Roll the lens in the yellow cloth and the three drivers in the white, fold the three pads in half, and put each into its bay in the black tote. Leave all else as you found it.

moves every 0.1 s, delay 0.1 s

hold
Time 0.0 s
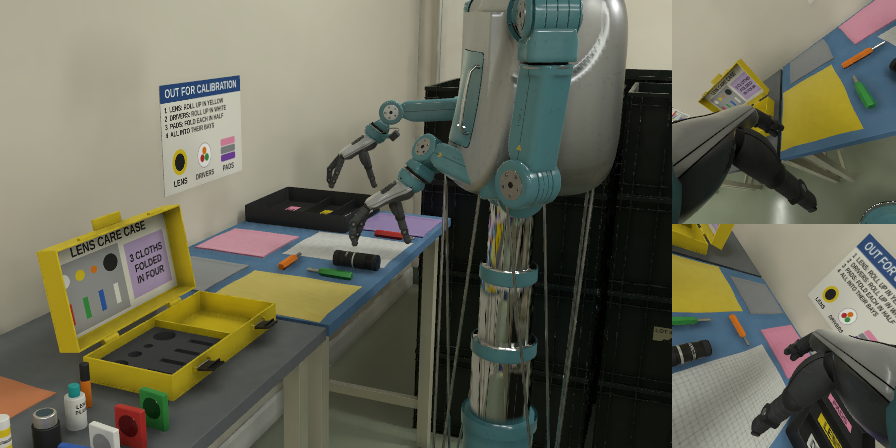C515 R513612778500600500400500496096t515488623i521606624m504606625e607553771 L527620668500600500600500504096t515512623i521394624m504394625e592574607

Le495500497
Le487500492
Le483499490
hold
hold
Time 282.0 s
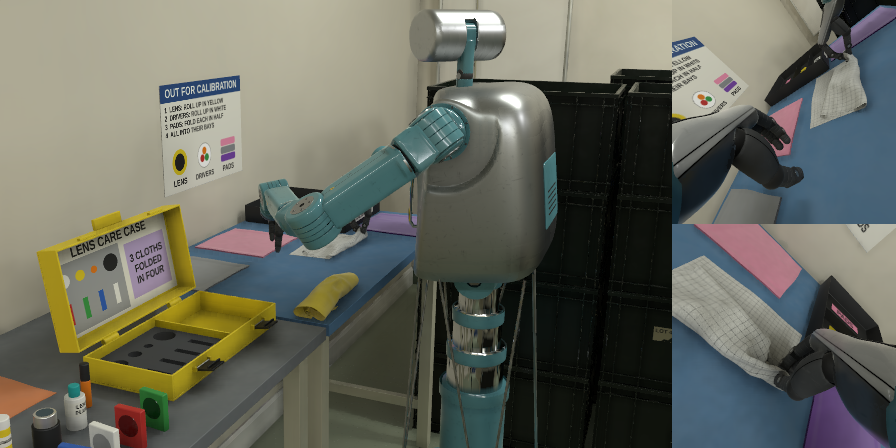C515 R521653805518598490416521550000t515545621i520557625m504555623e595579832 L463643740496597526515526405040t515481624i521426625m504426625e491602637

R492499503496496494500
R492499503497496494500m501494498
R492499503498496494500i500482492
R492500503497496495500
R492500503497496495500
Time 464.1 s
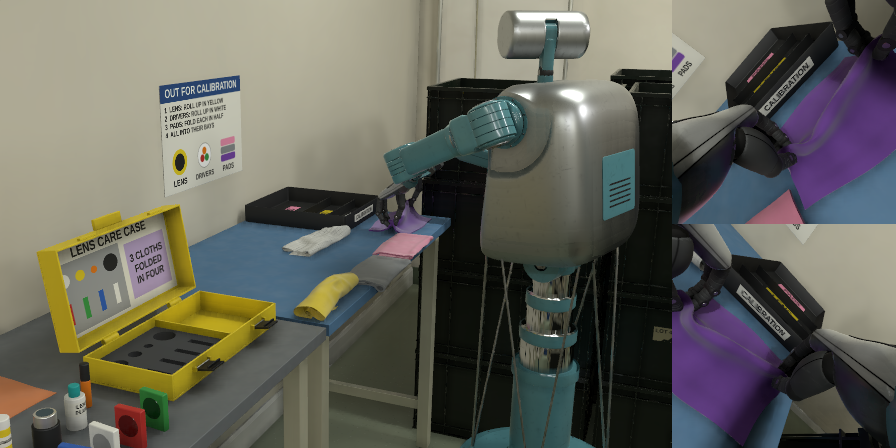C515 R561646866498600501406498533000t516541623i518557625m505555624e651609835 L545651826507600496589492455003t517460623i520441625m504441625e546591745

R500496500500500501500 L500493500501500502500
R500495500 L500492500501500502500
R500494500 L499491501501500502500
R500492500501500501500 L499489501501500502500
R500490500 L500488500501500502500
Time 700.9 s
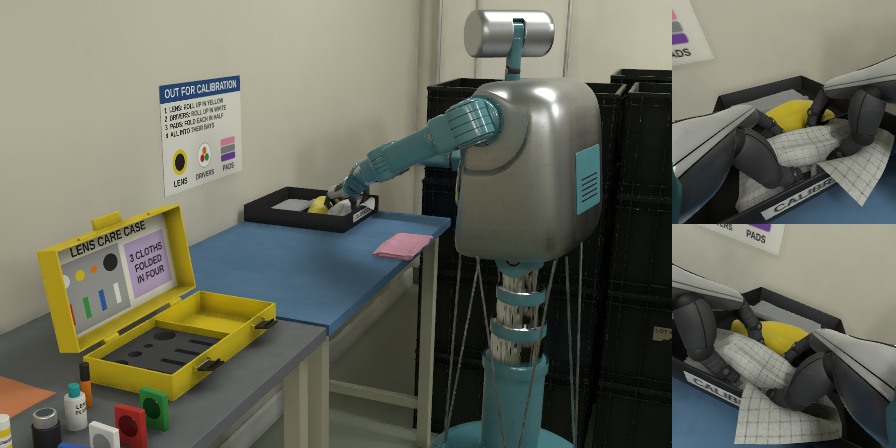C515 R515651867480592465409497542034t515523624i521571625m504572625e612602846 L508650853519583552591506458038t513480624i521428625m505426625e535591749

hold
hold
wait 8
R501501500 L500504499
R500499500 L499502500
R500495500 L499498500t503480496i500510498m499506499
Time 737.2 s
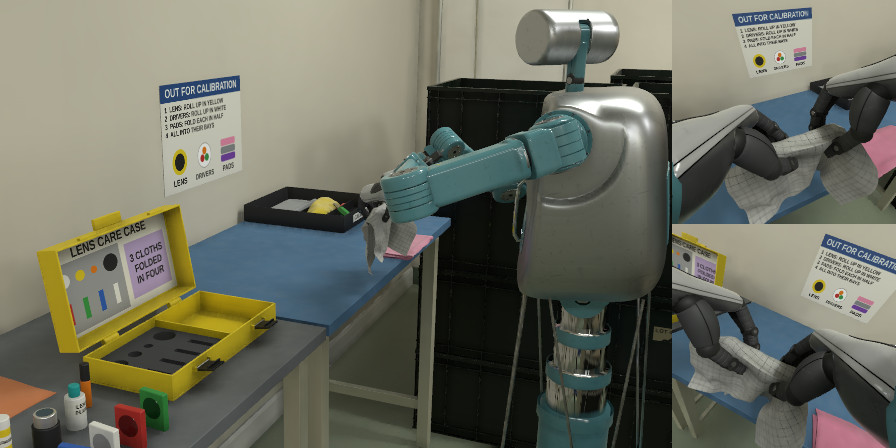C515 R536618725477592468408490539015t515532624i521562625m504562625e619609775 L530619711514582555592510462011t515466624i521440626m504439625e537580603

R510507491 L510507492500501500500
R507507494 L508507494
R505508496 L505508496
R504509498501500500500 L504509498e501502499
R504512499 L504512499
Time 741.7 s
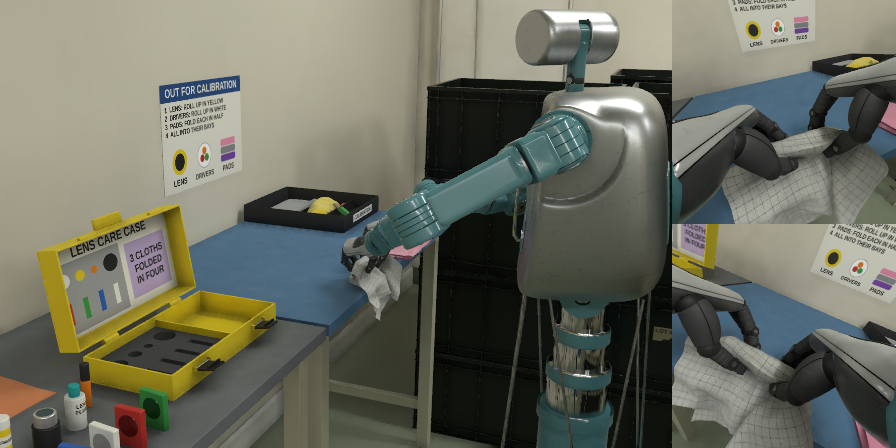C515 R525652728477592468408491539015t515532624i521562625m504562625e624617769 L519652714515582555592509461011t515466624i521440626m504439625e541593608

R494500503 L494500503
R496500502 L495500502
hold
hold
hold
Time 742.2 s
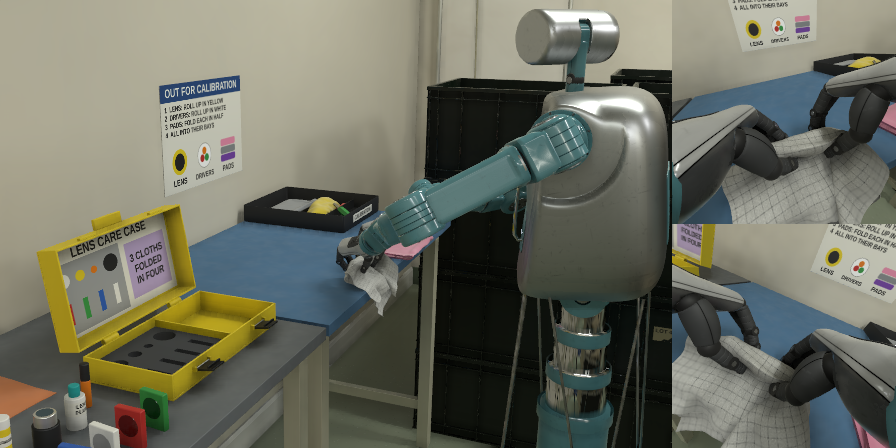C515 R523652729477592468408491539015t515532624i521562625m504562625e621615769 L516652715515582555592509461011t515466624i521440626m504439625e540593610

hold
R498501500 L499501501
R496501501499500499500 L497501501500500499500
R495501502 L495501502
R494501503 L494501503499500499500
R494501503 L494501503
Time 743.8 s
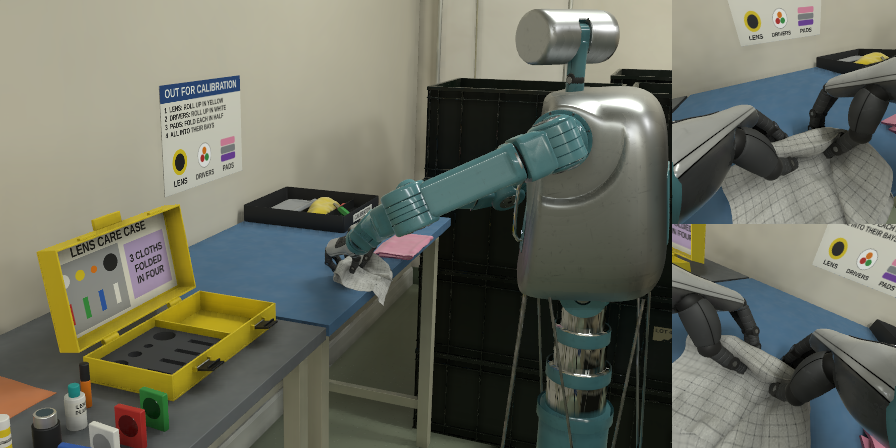C515 R516654732480592466408495539015t515532624i521562625m504562625e616613767 L509654718518583553592505461011t515466624i521440626m504439625e538590616

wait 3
Rm500501500
Rt500499500i500501500 Lt500500501i500500499m500499500
Rt500498500i500502500m500503500 Lt500503501i500497500m500497500
Rt500497500i500503500m500503500 Lt500505500i500496500m500496500
Rt500497500 Lt501505500i500496500
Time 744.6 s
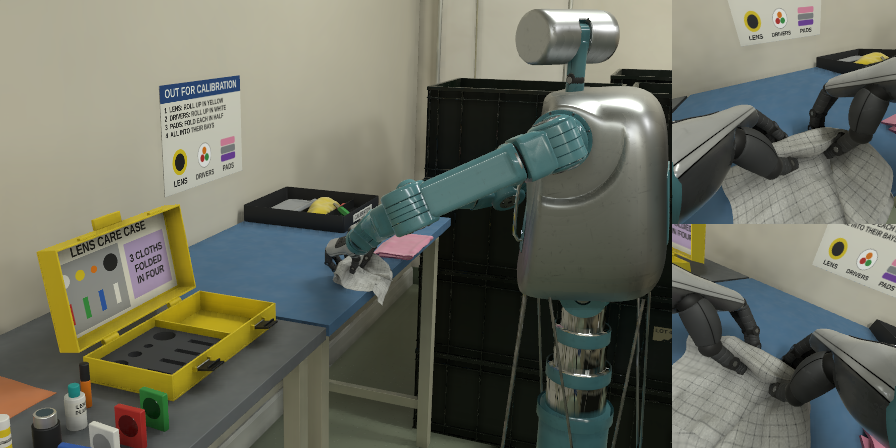C515 R516654732480592466408495539017t515531624i521563625m504563625e616613767 L509654718518583553592505461013t515467625i521439625m504438625e538590616

Li500497500
Lt501503500
hold
Rt501497500i500504500m500504500 Lt500502499i500499500m500498500
Lt500502500i500498500m500497500
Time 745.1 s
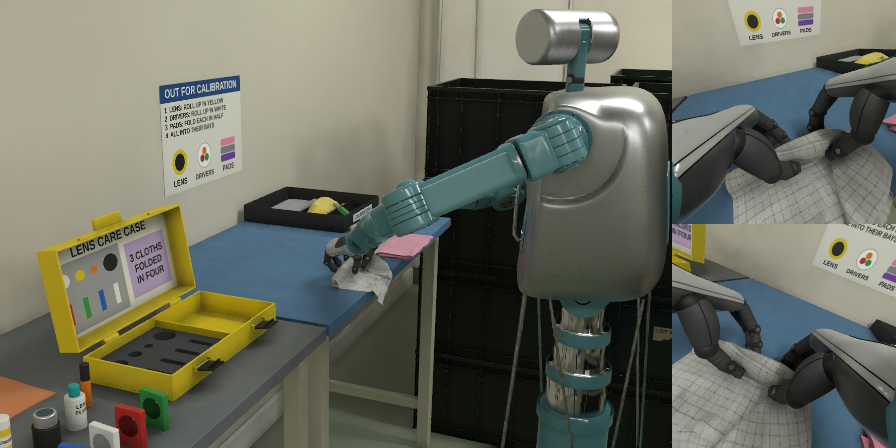C515 R516654732480592466408495539022t515528624i521565625m504565625e616613767 L509654718518583553592505461023t515473625i521434626m504435626e538590616

R500500501
hold
Rt500496500i500503500m500503500 Lt500501500i500498500m500498500
Rt500495500i500504500m500504500 Lt500503500i500496500m500497500
hold
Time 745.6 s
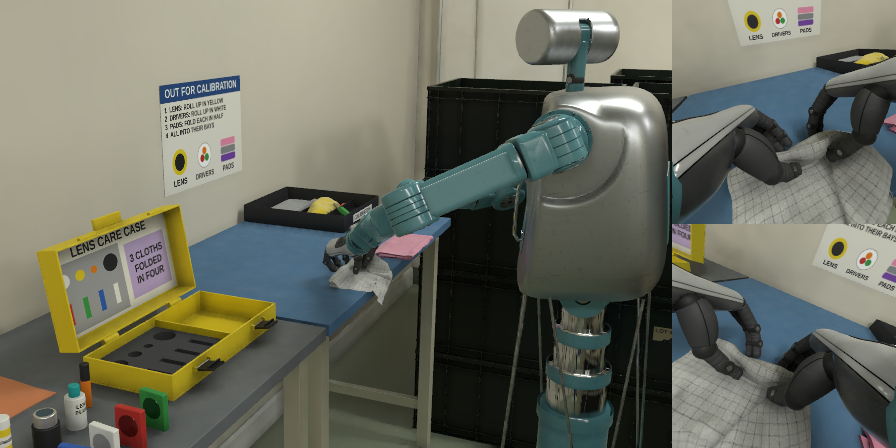C515 R516654732480592466408495539030t515525624i521569625m504570625e616613767 L509654718518583553592505461028t515475625i521432626m504432626e538590616

hold
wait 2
Rt500497500i500503500m500503500 Lt500501500i500499500m500498500
Rt500496500i500504500 Lt500503500i500497500m500496500
Rm500503500 L500500499
hold
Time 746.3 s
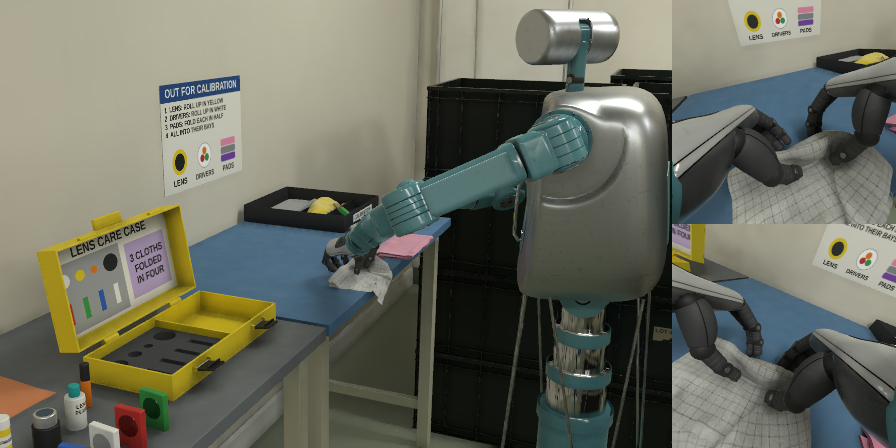C515 R516654732480592466408495539041t515519624i521575625m504575625e616613767 L509654718518583553592505461036t515478625i521427626m504427626e538590616

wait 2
Rt500497500i500503500m500503500 Lt500502500i500499500m500499500
R500499500 Lt500504500i500497500m500497500
Lt500503500
hold
R500500501
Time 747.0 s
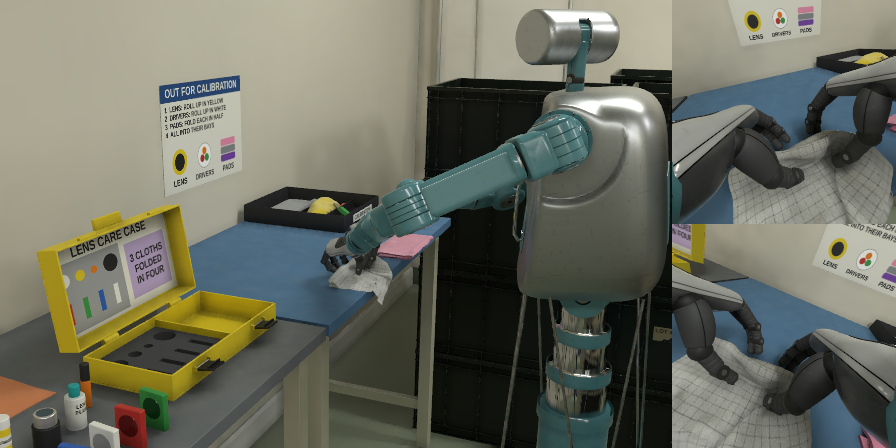C515 R516654732480592466408495539050t515515624i521579625m504579625e616613767 L509654718518583553592505461045t515483625i521423626m504423626e538590616

hold
Rt500498500i500502500m500502500 Lt500502500i500498500m500499500
Lm500498500
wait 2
R501499500t500498500i500501500m500502500 L500499499t501502500i500498500m500499500
R501497501 L499497498499500500500
R501495502t500497500i500502500 L499495498t500502500m500499500
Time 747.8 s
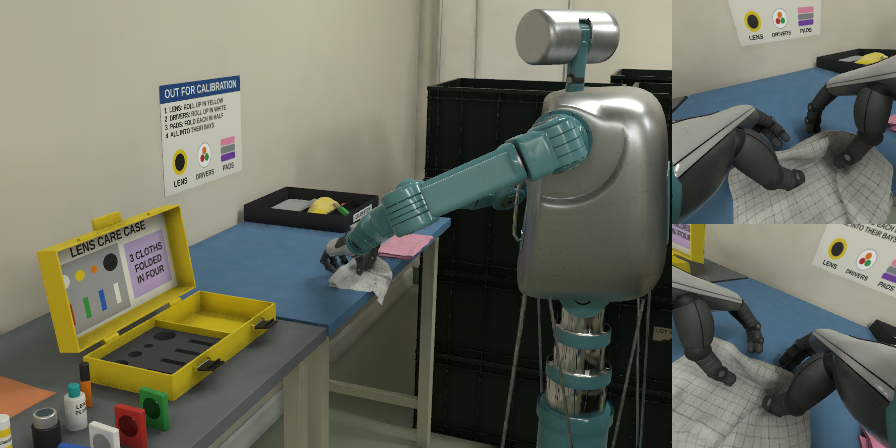C515 R516654732480592466408495539054t515513624i521581625m504581625e616613768 L509654718518583553592505461050t515485625i521421626m504420626e538590616

R501491503501499500500 L498491497498501501500t500502500i500498500m500498500
R502488504502499500500i500502500m500502500 L497488495497501503500t500502500e495486495
R502486504503499501500 L498486494497501503500t500502500i500498500m500498500e494485495
R502486504503499501500 L498485494497501503500t500502500m500498500e495486495
R502487505503498500500 L498486494497501503500
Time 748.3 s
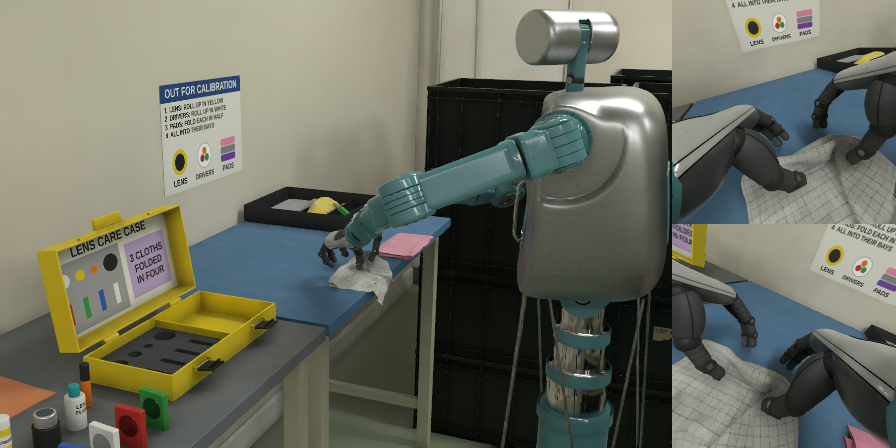C515 R517649734480593468408493538059t515510624i521584625m504584625e616611770 L508648715516585550591507460055t515488625i522418626m504418626e536584614

R502488505503498500500 L498488494496501503500
R503490505503499501500 L499490494496501504500
R504492505503499502500m500499500 L499491493496501505500
R506493505504499502500 L500493492496501505500
R507493505505499502500t500501500i500499500m501500500 L501493491496501506500t500499500m500501500
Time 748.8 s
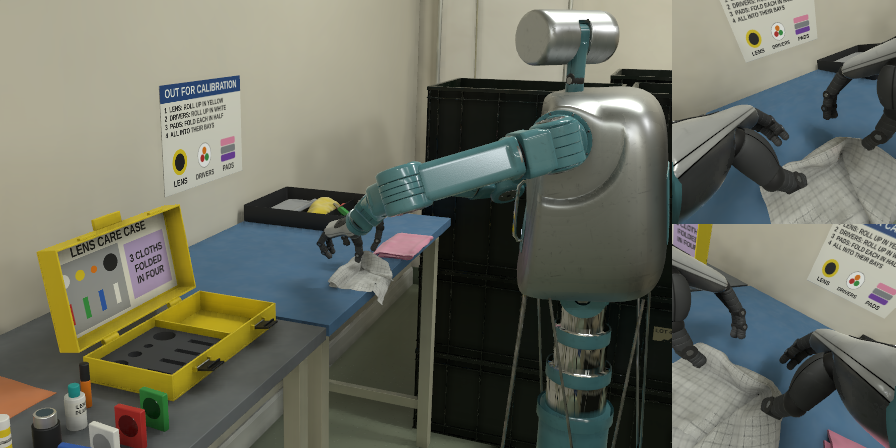C515 R518643737479594473407489535059t515510624i521584625m504584625e617609773 L507642712510589544590511457057t515489625i522417626m504417626e535579611

R508493505506499503500m500499500 L502493491496501508500i500501500
R509493504507499503500t500502500i500498500m500498500e507497508 L503493490496501508500t500498500m500502500
R510493504507499503500t500505500i500497500 L504493490496501508500t500496500i499502500
R510493505506499504500t500502500m500498500 L505493490496500508500t500498500
R510495504506500504500t500503500i500498500 L505495490496500508500t500497500i500502500m500502500
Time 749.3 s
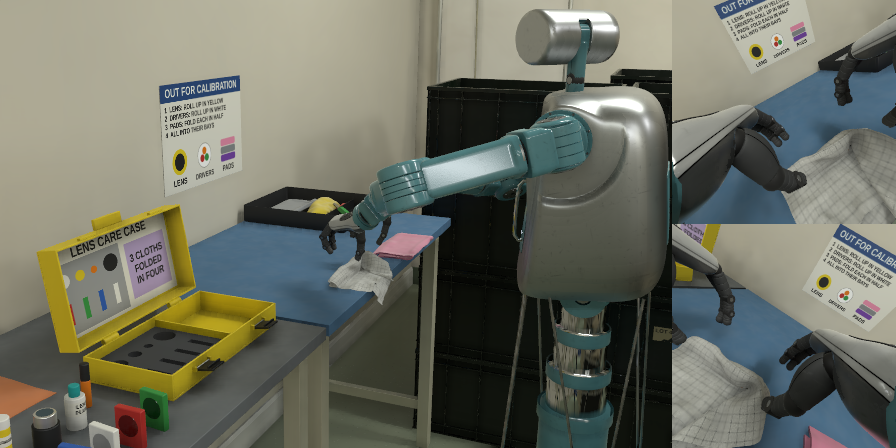C515 R523639740474595484407480532055t515512624i521582625m504582625e620608777 L508639706498593537587520455054t515487625i521418626m504418626e535577607

R509495504506500503500t500506500i500496500m500498500 L505496491497500507500t500501500i500500499m500501500
R509496503505500503500t500501500i500499500m500499500 L504496492497500507500t500500499i500501500
R508497503505500503500m500498500 L503497493497499506500t500499500i500501500m500501500
R506498502504500502500 L503498494498499505500t500499500
R504499502503500501500 L503498496499500504500
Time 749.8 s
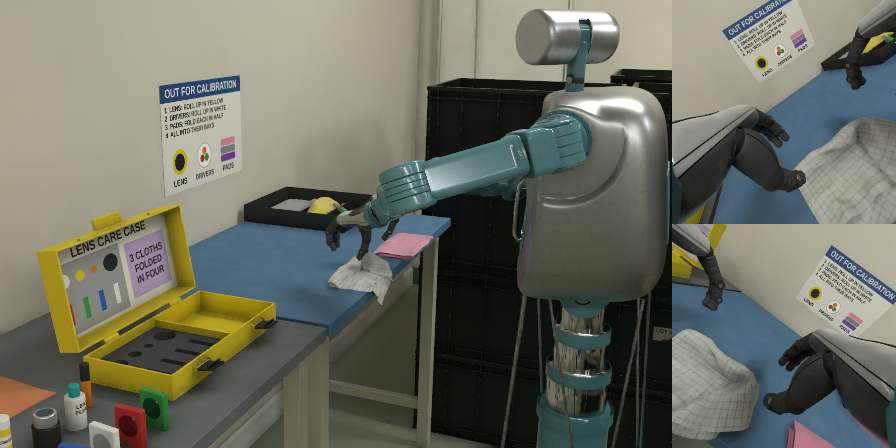C515 R527636742468595493409471529049t515516624i521579625m504580625e625609780 L510636701485594531584528454051t515486624i521420625m504420626e536577604

R503500501501500501500 L501499498
L500500499
hold
hold
R501500497501500501500 L502501498500501501500i500501500
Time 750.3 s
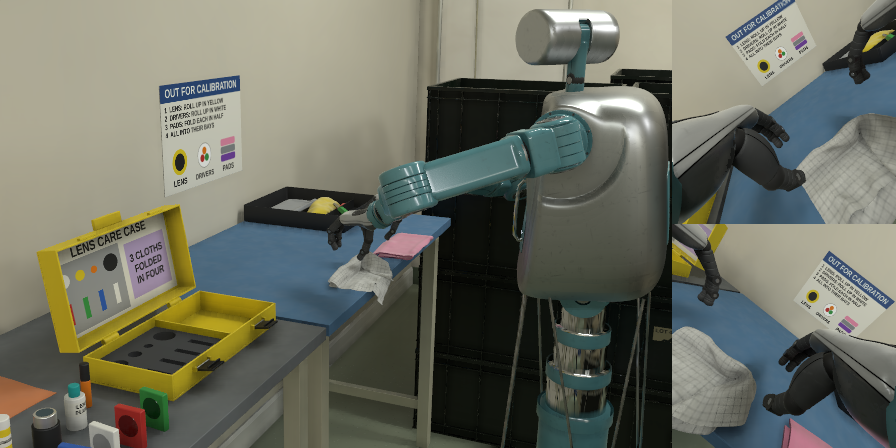C515 R529636743467594496409469528050t515515624i521579625m504579625e627609780 L510636700482594530583531454050t515485624i521421626m504421626e536578603

R503501495502499503500 L504502495500502503500m500501500e501499495
R505502492503499504500 L505504492500503505500t500496500i500503500m500502500
R506503491503500504500 L506504491501504505500t500498500i500502500
R506504489503500505500 L506505491501505506500t500496500i500503500m500502500
R506504489504499506500 L507506490501505506500t500499500i500501500m500502500
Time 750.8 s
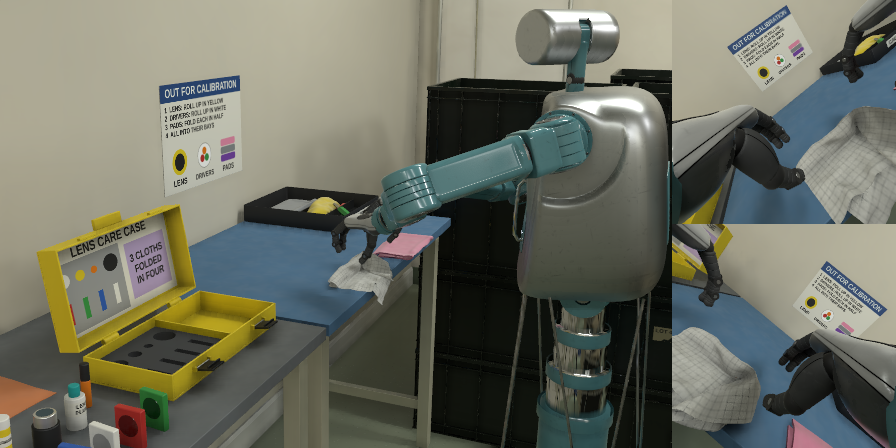C515 R530637739461592499411463526050t515515624i521579625m504579625e628612779 L512637696477592532578537450045t515483624i521423626m504422626e537578600

R508505487504499507500i500499500m500499500 L508506490502504506500t500496499i500503499m500502499
R508506486504500507500 L508506490502504507500t499500500i500501500
R508506486504500507500 L508506490502504507500t499500500m500501500
R508506486504500507500e508509492 L508507491502504506500t500501500m500499500
R508507487504500507500 L507507493502503505500t501496500i500502500m500501500
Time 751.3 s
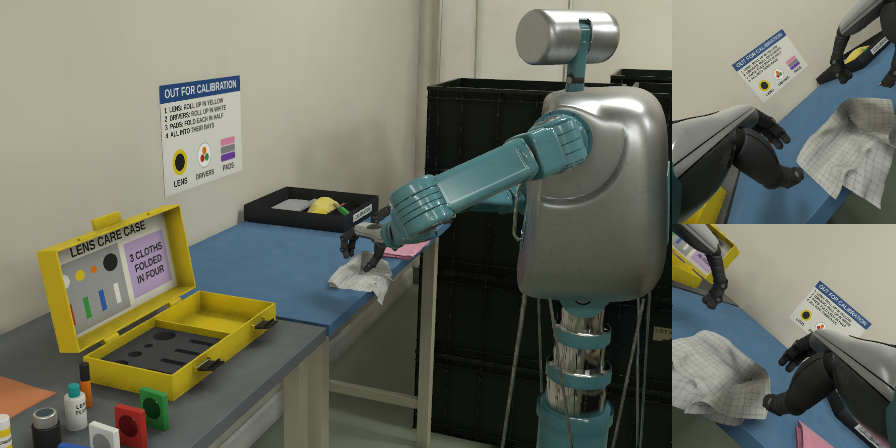C515 R534639732450586506416450522049t515515624i521579625m504578625e633618774 L516640691468587537569548445042t515481624i521425625m504425625e541583593

R507508487503500507500 L507506495502503505500t500499500i500501500m500502500
R507508486503500507500 L507506497502502505500t500497500i500503500
R509510484504500507500 L507507497502502505500t500501500i500501500
R509512484504501508500 L507507498502502504500
R509512483503501508500 L507508498502501504500t500501500i500501500e503507499
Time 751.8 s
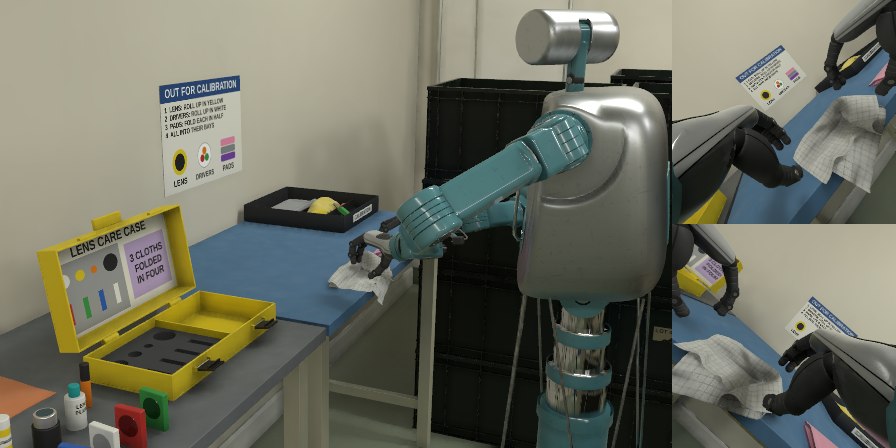C515 R538643725439578512424438518049t515515624i521579625m504578625e638623768 L520643689462583542561556444037t515479624i521427625m504426625e544587589

R509513483503501508500 L507508498503501505500i501500500m500501500e503507500
R508513484503500507500 L507508499503502504500i500501500m499500500e505509500
R506513488503500506500 L508509500502502504500t500496500i500503500m500501500e505510500
R504512491502500506500 L507509500502501504500t500499500i500501500m500501500
R501511495501500505500 L507508500503501504500t500497500i500502500
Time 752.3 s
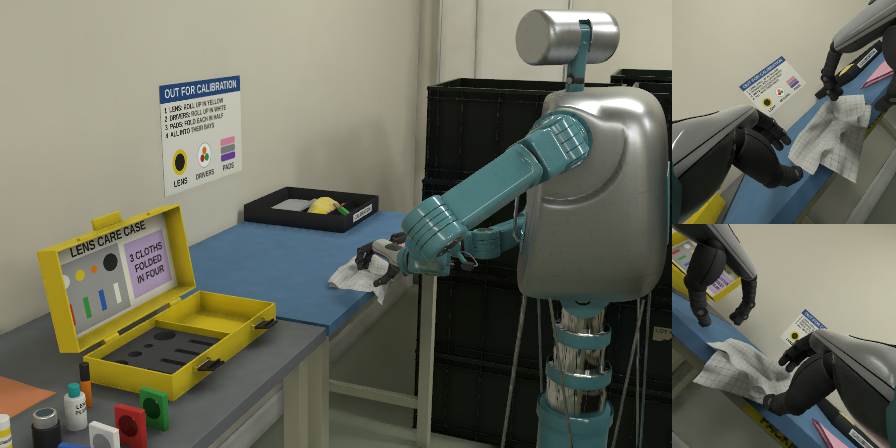C515 R542650717429569516433427515049t515515624i521579625m504578625e642628760 L524648689457578546555563445035t515478624i521429625m504427625e547592589

R500510497501500504500 L507507500503501504500t500501500i500499500m500501500
R500510498501500504500 L506508500502501503500t500501500
R500509499501500504500 L506508501502501502500t500501500
R500508499501500503500 L505506501502500502500
R500507499501500502500 L504505500501500502500t500499500i500501500
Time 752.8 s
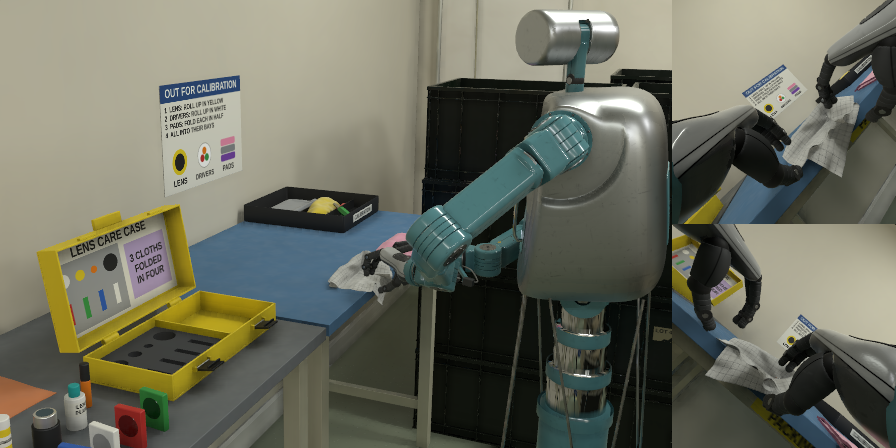C515 R542655716424562518439422514049t515515624i521579625m504578625e643629757 L527652689454573551550569447035t515478624i521429626m504428625e549597589

R500506499500500502500 L503504500501501502500i500501500
R499504500 L502503501i500500499
L501502501i500499500
Li500499500
R500500500
hold
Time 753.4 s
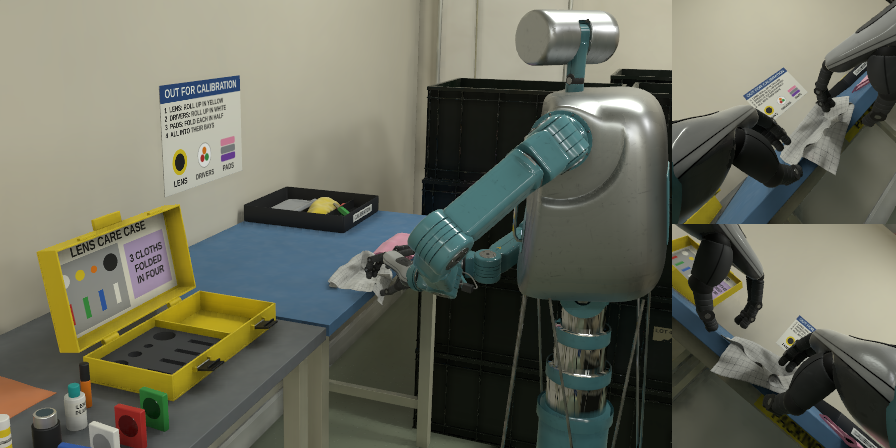C515 R541657716422560518441420514049t515515624i521579625m504578625e642630755 L528653689452571552548570448034t515478624i521428625m504428625e550599590

Rt500501500
R498501500t501505500i500497500m500498500
R496501500t500502500i500498500m500499500
R494500501t500503500i500498500m500499500
R493500501500500499500t500501500i500499500m500498500
R492501501t500503500i500498500m500499500
R492501501500500499500t500501500m500498500
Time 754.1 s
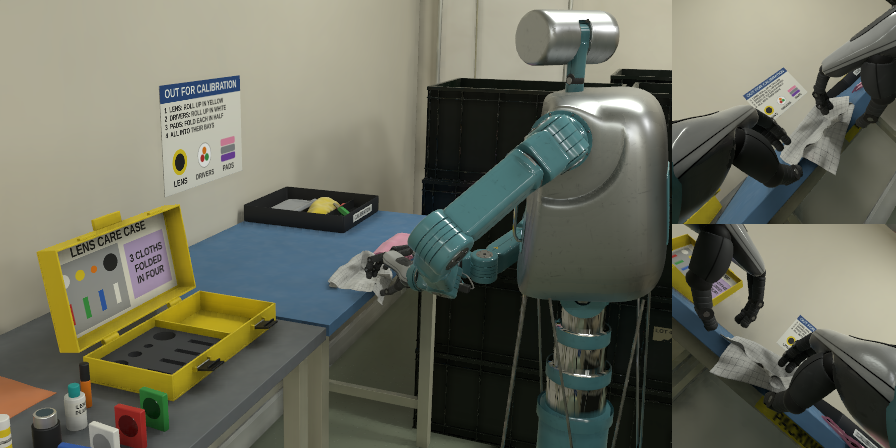C515 R539657716423561518441421514044t515518624i521576625m504577625e641630755 L528653689452571552548570448034t515478624i521428625m504428625e550599590

R493500501500500499500t500502500m500499500
R494500501500500499500t500507499i500496499m500497499
R496500500500500499500t500499500i500501500m500500501
R497500500500500499500t500505500i500497500m500498500
R499500500499500499500t500499501i500500501
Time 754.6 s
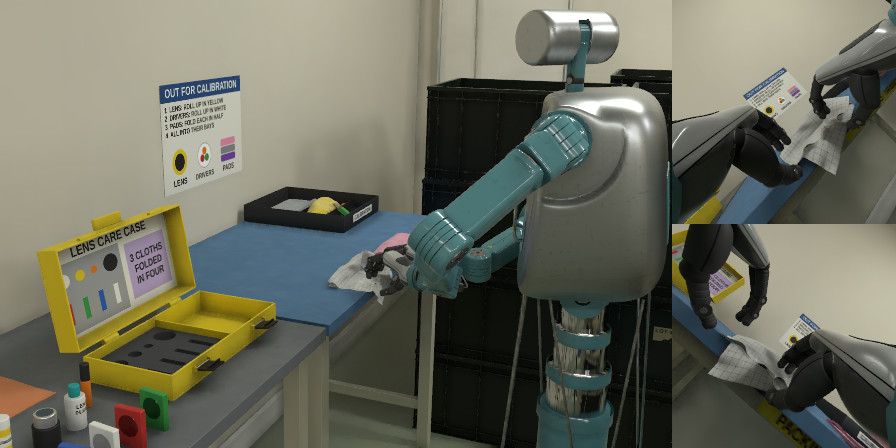C515 R536658716424562518439422514036t515523624i521573625m504574625e639630754 L528653689452571552548570448034t515478624i521428625m504428625e550599590

Rt500503501i500496501m500495500
R500500500500500499500t500502500i500496500m500495500
Rt500505500i500494500m500495500
R500499500500500499500t500503500i500497500m500499500
R500499500t500508498i500495499m500498499
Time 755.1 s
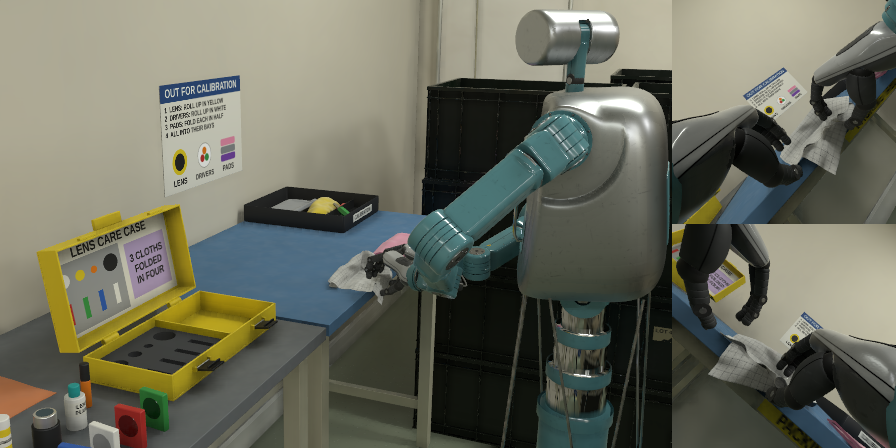C515 R535658716425564517438423514029t515525624i521569625m504569625e638629754 L528653689452571552548570448034t515478624i521428625m504428625e550599590

R500499501t500501500i500498500m500498500
Rt500502500i500498500m500499500
Rt500508498i500494498m500498499
R501500500t500503500i500496500m500496500
Rt500502501i500497501e498498502
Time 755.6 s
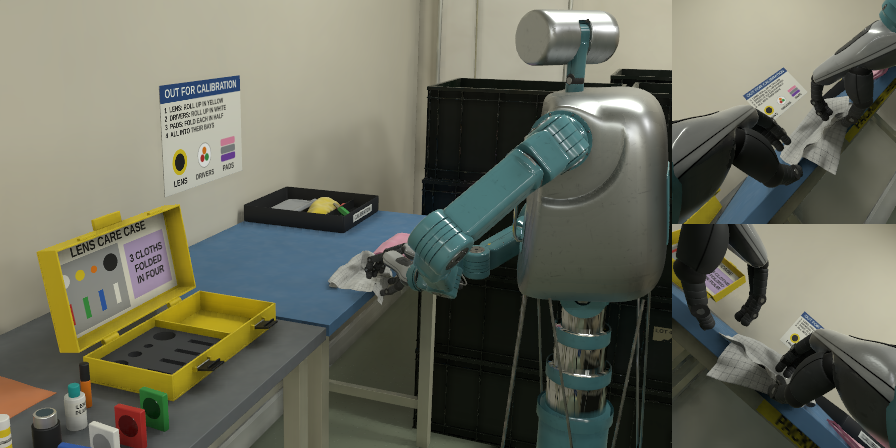C515 R535657716425564517438423514020t515531624i521564625m504566625e638629754 L528653689452571552548570448034t515478624i521428625m504428625e550599590

Rm500497501
Rt500501500i500498500m500499500
Rt501512496i500491497m500496499
Rt500503500i500497500m500496500
R501500500t500502500i500498500m500499500
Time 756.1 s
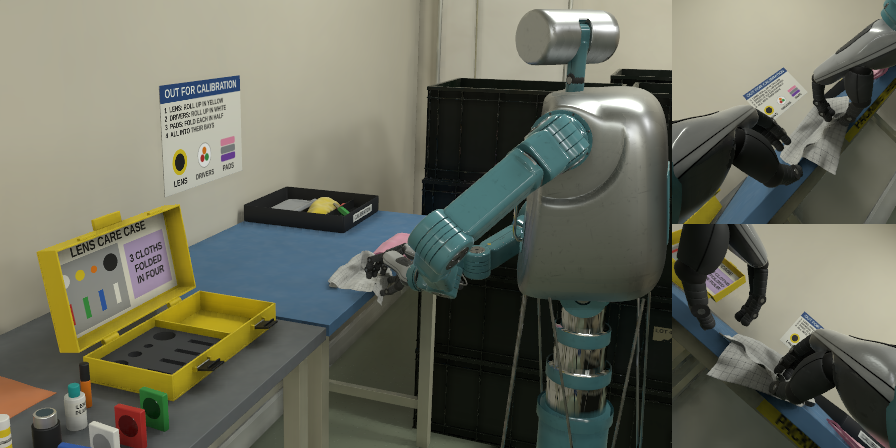C515 R535657716425564517438423514010t516536624i521558625m504562625e638629755 L528653689452571552548570448034t515478624i521428625m504428625e550599590

Rt501508497i500495498m500498499
R502500500t502521491i499486494m500493497
Rt503524489i499484493m500492496
Rt503520491
Rt504516493m501495498
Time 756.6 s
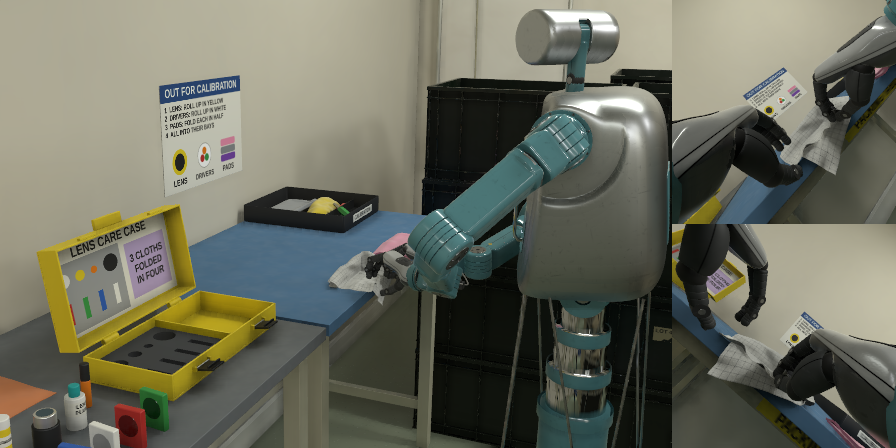C515 R536657716425564517438423514000t514546620i521552623m504556623e639629755 L528653689452571552548570448034t515478624i521428625m504428625e550599590

R500500499m501494498
Rt504515493m501493498
Ri497487494
hold
Ri498486494m500492497
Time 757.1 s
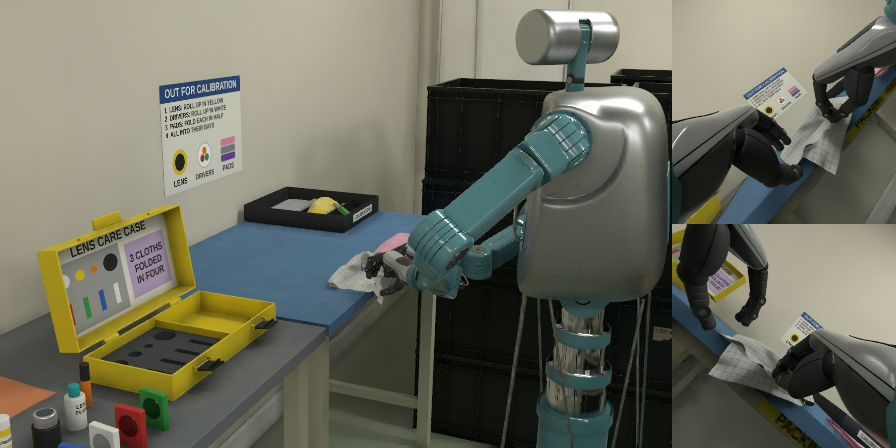C515 R536657716425564517438423514000t514548620i521552624m504557624e639629755 L528653689452571552548570448034t515478624i521428625m504428625e550599590

Rt505516492i501484493
hold
hold
Rt505517492m501491496
hold
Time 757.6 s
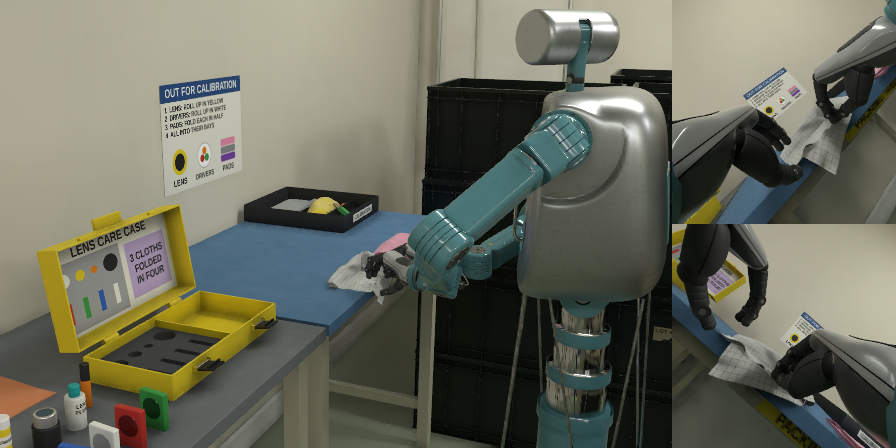C515 R536657716425564517438423514000t513549620i523549623m503557625e638629755 L528653689452571552548570448034t515478624i521428625m504428625e550599590

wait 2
R500498501500500499500
R500497501500500498500
R500495502500499498500
R499494503499499498500
R499493504499499498500
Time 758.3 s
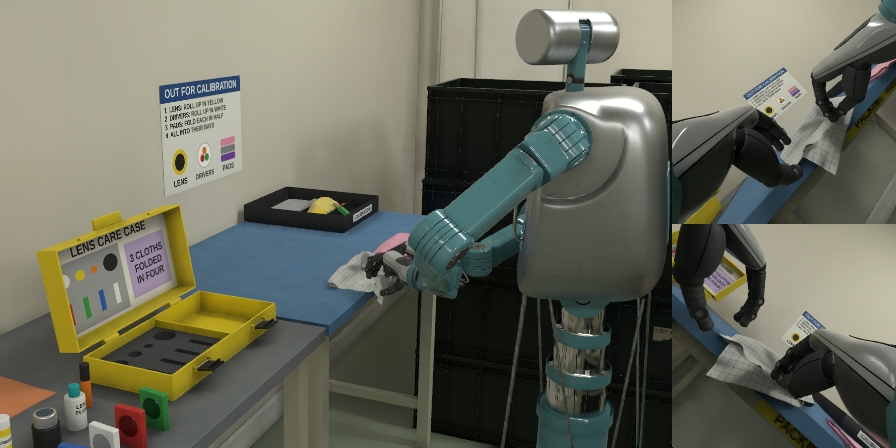C515 R536656717427566517436425514000t513549620i523549623m503557625e639629756 L528653689452571552548570448034t515478624i521428625m504428625e550599590

R500494504499498497500
R500494504
R500494505500499498500
R500494507500498498500
R500495508500498498500
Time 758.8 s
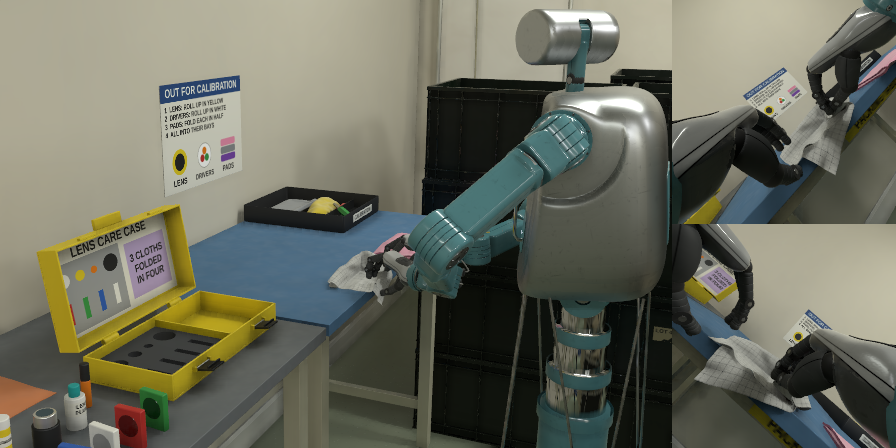C515 R536653719429569514432428514000t513549620i523549623m503557625e639627760 L528653689452571552548570448034t515478624i521428625m504428625e550599590

R501495509499498498500
R501495511499497497500
R501495513500497498500
R502496514500497498500
R503496514500497498500
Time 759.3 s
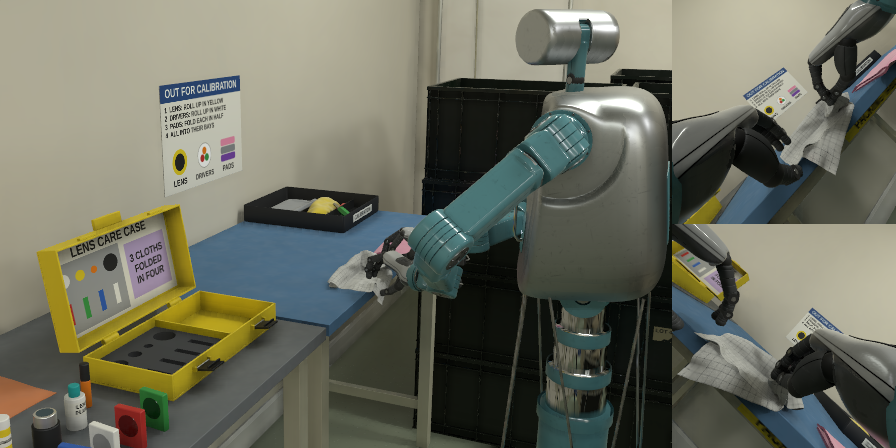C515 R537650724431572510429431511000t513550620i523549623m503557625e641624767 L528653689452571552548570448034t515478624i521428625m504428625e550599590

R503496514500497498500
R503498513500497499500e503490517
R503498512499497499500e503490515
R503499512500497498500
R503500512500498498500
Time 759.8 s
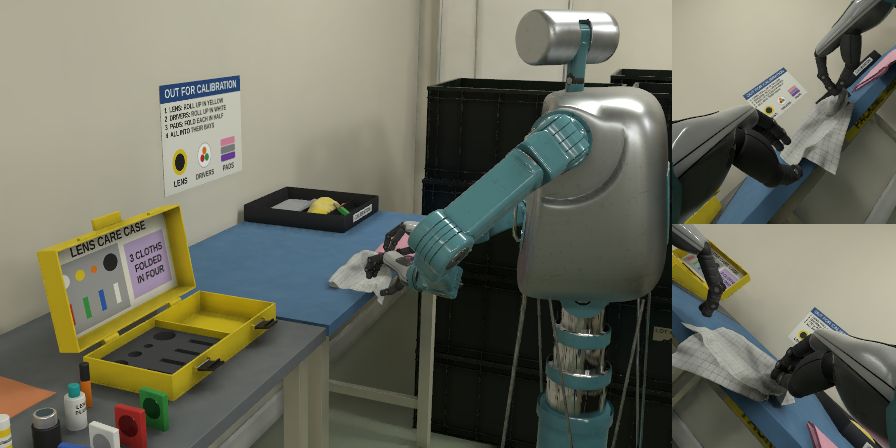C515 R538649731433574506426433507000t513550620i523549623m503557625e643619775 L528653689452571552548570448034t515478624i521428625m504428625e550599590

R504501512500498499500
R504501512500498499500
R504502512500498499500
R503502511500497499500
R503502510
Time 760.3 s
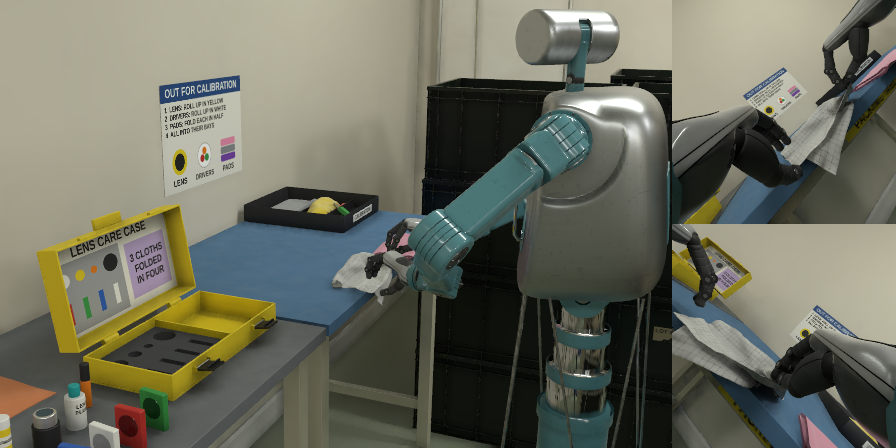C515 R540649737435576504424435504000t513550620i523549623m503557625e646615781 L528653689452571552548570448034t515478624i521428625m504428625e550599590

R503502509500499499500
R503502507499499499500
R502501505
R501501503500499500500
hold
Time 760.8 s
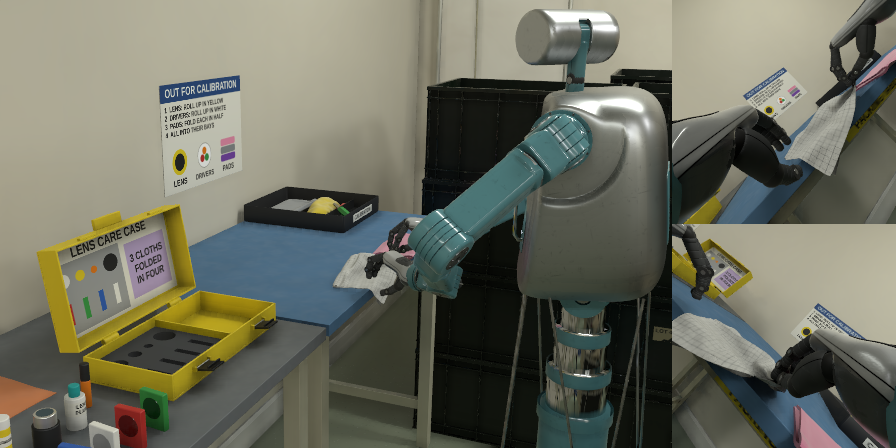C515 R542650742436577501423436502000t513550620i523549623m503557625e649613784 L528653689452571552548570448034t515478624i521428625m504428625e550599590

hold
hold
hold
hold
hold
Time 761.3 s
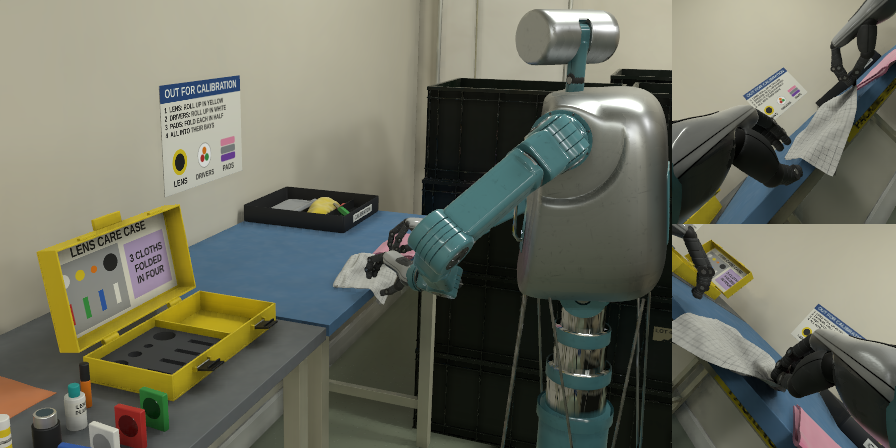C515 R542650742436577501423436501000t513550620i523549623m503557625e649613784 L528653689452571552548570448034t515478624i521428625m504428625e550599590

R500498500
R499495500500501499500
R499493500500502498500
R499492499500501498500
R498490500500501498500
R498490501500502497500
